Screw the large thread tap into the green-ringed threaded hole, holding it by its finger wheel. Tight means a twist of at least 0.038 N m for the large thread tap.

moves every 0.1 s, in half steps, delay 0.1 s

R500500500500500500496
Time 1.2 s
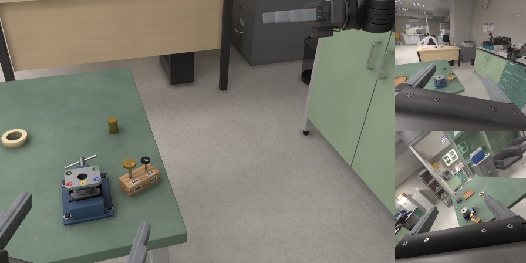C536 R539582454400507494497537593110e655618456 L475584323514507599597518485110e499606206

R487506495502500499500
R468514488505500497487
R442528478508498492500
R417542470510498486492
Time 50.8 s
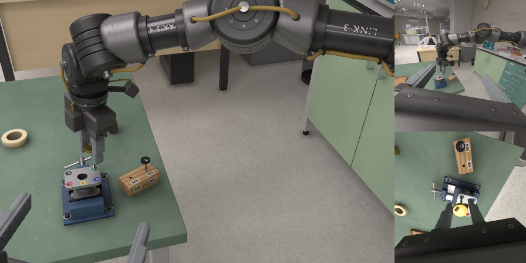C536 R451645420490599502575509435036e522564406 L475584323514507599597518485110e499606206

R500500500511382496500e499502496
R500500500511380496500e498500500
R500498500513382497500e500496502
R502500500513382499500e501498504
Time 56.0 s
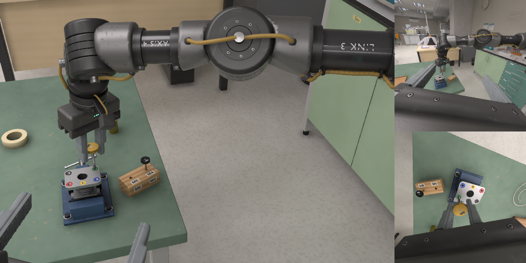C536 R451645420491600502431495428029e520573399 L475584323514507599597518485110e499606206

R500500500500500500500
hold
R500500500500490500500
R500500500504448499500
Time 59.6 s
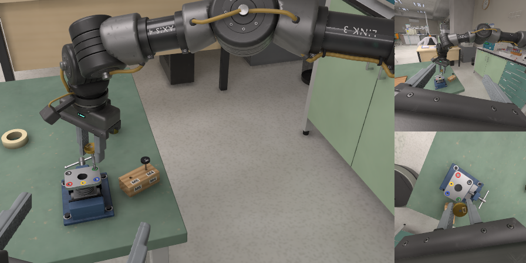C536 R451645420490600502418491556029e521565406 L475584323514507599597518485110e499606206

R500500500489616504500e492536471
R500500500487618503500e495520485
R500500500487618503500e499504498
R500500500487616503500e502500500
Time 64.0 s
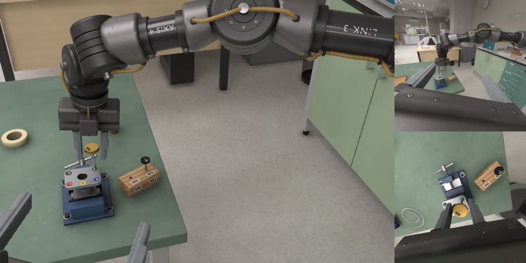C536 R450645420490600502597509524037e521564406 L475584323514507599597518485110e499606206

R502500500511384498500e500504502
R502500500513384499500e501500502
R500498500513384499500e500500500
R500500500511382496500e499500496
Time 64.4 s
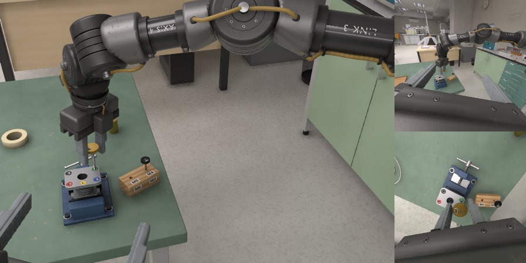C536 R451645420490599502547503588037e522564406 L475584323514507599597518485110e499606206

R500500500511384496500e501498496
R500498500511384498500e500500502
R500500502511384498500e501496504
R501500502513382499500e501500504
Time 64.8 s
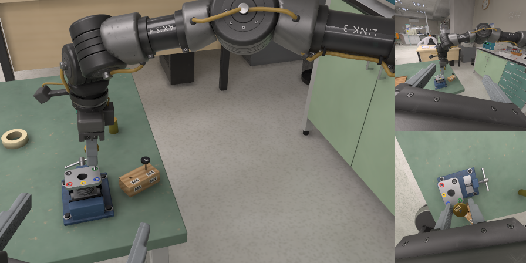C536 R450645420490600502466495594037e521564406 L475584323514507599597518485110e499606206

R502500500513384499500e501500502
R500500498511394496495
R500500500507436497500e501496496
R500500500502476499495
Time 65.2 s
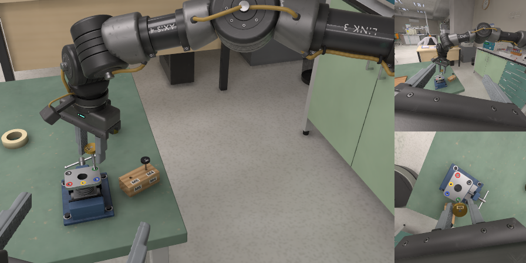C536 R450645420490600503410490543032e522564407 L475584323514507599597518485110e499606206

R502500500500496500495
R500500500500500500495
hold
R500500500498512500495
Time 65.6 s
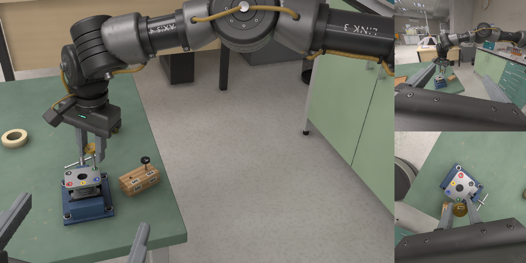C536 R451645420490600502408490538029e522564406 L475584323514507599597518485110e499606206

R500500502494552501500
R500500502491592502500
R500500502489612504500
R500500502489618504500
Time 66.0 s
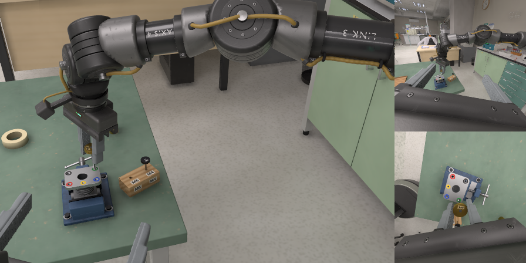C536 R451645420490600502433492574029e521567404 L475584323514507599597518485110e499606206

R500500500489618504500e496522481
R500500500487616501500e497508493
R500500500487618503500e502500500
R502500500487616503500e500502500
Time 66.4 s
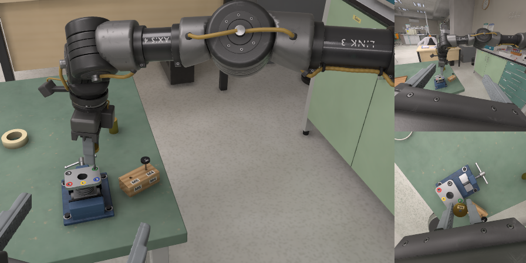C536 R450645420490600502511499599029e520571401 L475584323514507599597518485110e499606206

R502500500487618503500e500500502
R500500500487616501500e500498502
R500502500487618503500e498504500
R500500500487618503500e500502500
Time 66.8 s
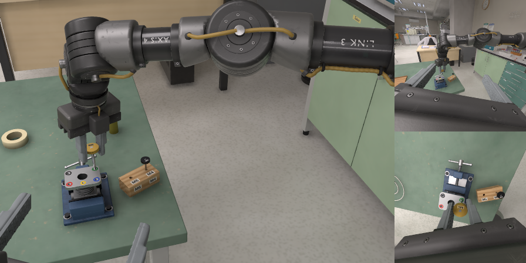C536 R451645420491600503581506558029e520571401 L475584323514507599597518485110e499606206

R500500500487616503500e500500502
R500500500489616504500e499498504
R500500500489618504500e500502500
R500500500489616504500e498500501
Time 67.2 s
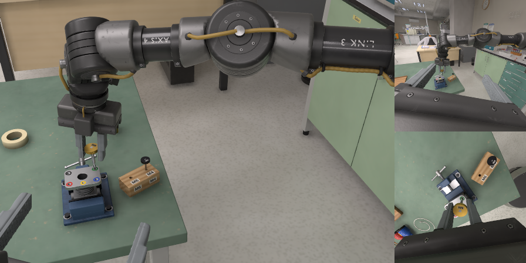C536 R451645420490600502597510478029e520571401 L475584323514507599597518485110e499606206

R500500500489618504500e500500500
R500500500487616503500e501500502
R500500500487616503500e500500502
R500500500487616501500e503502497
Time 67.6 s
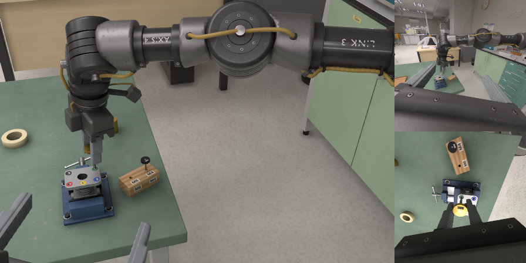C536 R451645420490599502547507412029e520571401 L476584323514507599597518485110e499606206

R500500500487616501500e498500500
R500498500487616503500e500500502
R500498500487616503500e500502500
R500500500489608504500e499504498
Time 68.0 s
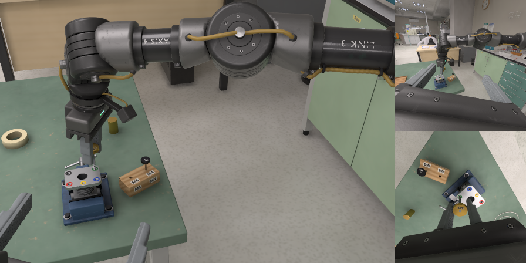C536 R451645420490600503466499406029e520572400 L475584323514507599597518485110e499606206

R500500500493566503500
hold
R500500500498504501500
hold
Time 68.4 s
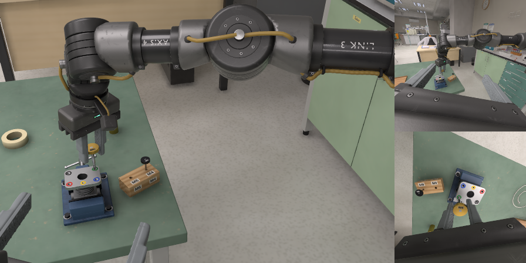C536 R451645420490599503433496426029e520572400 L475584323514507599597518485110e499606206

hold
R500500500498500500510
R500500500498500500507
hold
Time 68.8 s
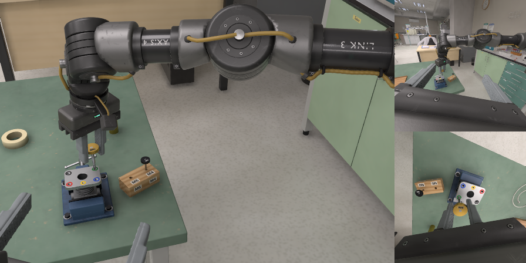C536 R451645420491600502432495427029e520572400 L475584323514507599597518485110e499606206

hold
hold
R500500502504470501500
R500502502508426500500
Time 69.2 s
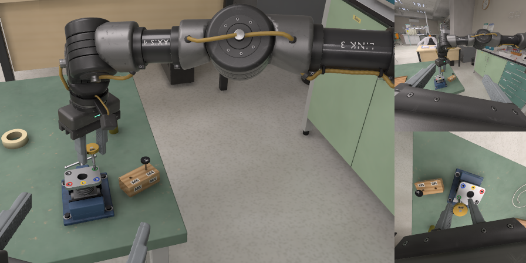C536 R451645420490600502434495425036e520572400 L475584323514507599597518485110e499606206

R500500500511394498500
R500498500511386496500
R502498500511384496500
R502500500511384496500e503480513
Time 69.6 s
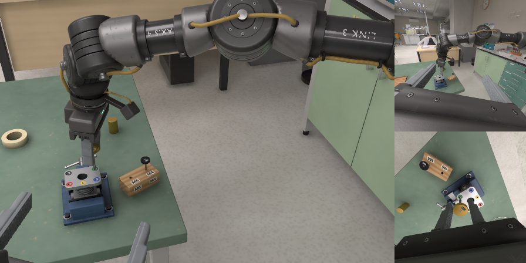C536 R450645420490599502501503400036e521567405 L475584323514507599597518485110e499606206

R500500500511384498500e501498504
R500500500511384498500e500504500
R500500500511384498500e500502502
R500498500513382499500e500502500
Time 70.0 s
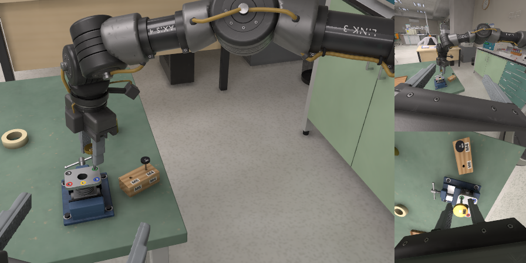C536 R451645420490600502575509435036e521565406 L475584323514507599597518485110e499606206

R500498500513384499500
R500500500513384497500e499498498
R502500500513384497500e499504496
R500502498511384496500e499504496
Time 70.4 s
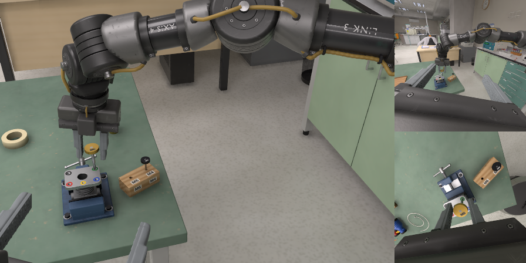C536 R451645420490599502599510513036e522564407 L476584323514507599597518485110e499606206

R500500500511384496500e500496502
R500500500511382498500e501498504
R500498500511384498500e500500502
R502500500511382498500e501500502
